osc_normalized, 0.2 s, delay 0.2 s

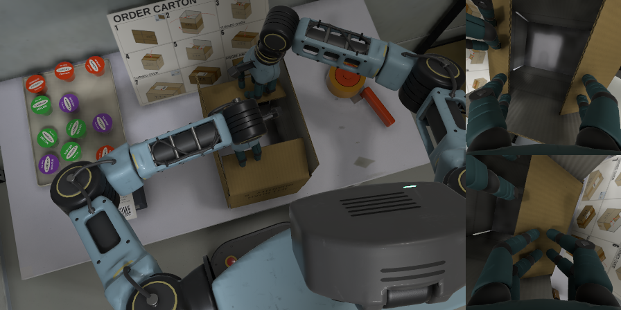R 493 -56 264, -4 24 -97, 98 19 0, 10, tips 19 -13 131, 19 13 131, -19 12 131, -19 -9 130. L 382 17 286, 21 -3 -98, -97 -10 -20, 112, tips 19 66 130, 19 -63 131, -19 -63 131, -19 64 131. Base. Camera 96 128 1250, 24 -8 -97, -33 -94 0

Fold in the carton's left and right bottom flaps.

[0.009, -0.004, 0.022, 0.011, -0.004, 0.000, 0.80, 0.000, 0.017, -0.004, 0.000, 0.000, 0.000, 0.000, 0.000, 0.000, 0.000, -0.006, 0.002, 0.020, -0.002, -0.090, 0.012, 0.082, 0.004, -0.68, 0.000, 0.000, 0.000, 0.000, 0.000, 0.000, 0.000, 0.000, 0.000, 0.000, -0.006, -0.002, 0.000, 0.000, 0.000]
